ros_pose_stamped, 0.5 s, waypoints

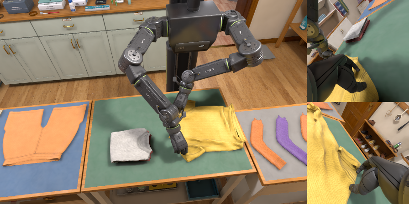R 654 -151 821, 0 0 -100, 93 37 0, 21, tips 12 16 104, 13 63 105, 5 36 62, -8 33 56, -18 33 51. L 424 -129 822, 0 0 -100, -82 58 -1, 20, tips 13 -16 104, 13 -62 106, 5 -37 63, -8 -34 56, -18 -33 50. Base. Camera 1080 -286 1695, -64 3 -77, 9 99 -4
right_pose: {position: {x: 0.6541, y: -0.1506, z: 0.8208}, orientation: {x: 0.561, y: 0.828, z: 0.001, w: 0.000}}
right_gripper: {position: 0.0205}
right_thumb: {thumb_x: 0.0124, thumb_y: 0.0164, thumb_z: 0.1043}
right_index: {index_x: 0.0129, index_y: 0.0626, index_z: 0.1049}
right_middle: {middle_x: 0.0047, middle_y: 0.0365, middle_z: 0.0624}
right_ring: {ring_x: -0.0079, ring_y: 0.0333, ring_z: 0.0556}
right_little: {little_x: -0.0180, little_y: 0.0328, little_z: 0.0506}
left_pose: {position: {x: 0.4237, y: -0.1293, z: 0.8215}, orientation: {x: -0.460, y: 0.888, z: -0.002, w: 0.001}}
left_gripper: {position: 0.0205}
left_thumb: {thumb_x: 0.0129, thumb_y: -0.0164, thumb_z: 0.1043}
left_index: {index_x: 0.0130, index_y: -0.0625, index_z: 0.1056}
left_middle: {middle_x: 0.0052, middle_y: -0.0365, middle_z: 0.0627}
left_ring: {ring_x: -0.0083, ring_y: -0.0338, ring_z: 0.0559}
left_little: {little_x: -0.0181, little_y: -0.0330, little_z: 0.0505}
base: {forward: 0.0000, left: 0.0000, turn_left: 0.000}

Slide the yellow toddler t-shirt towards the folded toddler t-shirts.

right_pose: {position: {x: 0.6555, y: -0.1489, z: 0.8196}, orientation: {x: 0.561, y: 0.828, z: 0.001, w: 0.000}}
right_thumb: {thumb_x: 0.0125, thumb_y: 0.0168, thumb_z: 0.1043}
right_index: {index_x: 0.0127, index_y: 0.0625, index_z: 0.1049}
right_middle: {middle_x: 0.0046, middle_y: 0.0365, middle_z: 0.0625}
right_ring: {ring_x: -0.0080, ring_y: 0.0333, ring_z: 0.0555}
right_little: {little_x: -0.0178, little_y: 0.0331, little_z: 0.0505}
left_pose: {position: {x: 0.4255, y: -0.1277, z: 0.8215}, orientation: {x: -0.460, y: 0.888, z: -0.003, w: 0.001}}
left_gripper: {position: 0.0202}
left_thumb: {thumb_x: 0.0131, thumb_y: -0.0168, thumb_z: 0.1048}
left_middle: {middle_x: 0.0045, middle_y: -0.0366, middle_z: 0.0623}
left_ring: {ring_x: -0.0084, ring_y: -0.0331, ring_z: 0.0553}
left_little: {little_x: -0.0176, little_y: -0.0326, little_z: 0.0502}
base: {forward: 0.0000, left: -0.0001, turn_left: 0.000}
